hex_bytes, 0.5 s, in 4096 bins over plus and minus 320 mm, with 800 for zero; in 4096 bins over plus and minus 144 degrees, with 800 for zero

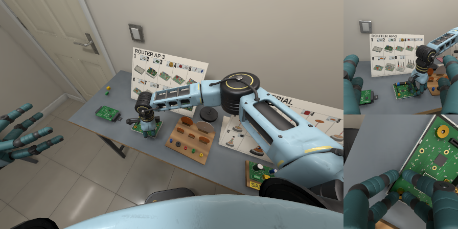R -114 571 297, -8 100 -1, -19 0 98, 4, tips 19 -10 131, 19 10 131, -19 9 131, -19 -10 131. L -339 275 169, 59 7 80, 80 -7 -59, 112, tips 19 66 131, 19 -66 131, -19 -66 131, -19 66 131. Base. Camera 1456, 0 81 58, 100 0 0

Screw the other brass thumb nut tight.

7C286B7FB7B4800B69F6E80080080080080080080080D805800800800800800800800800800000800800800800800800800800800800800800800800800
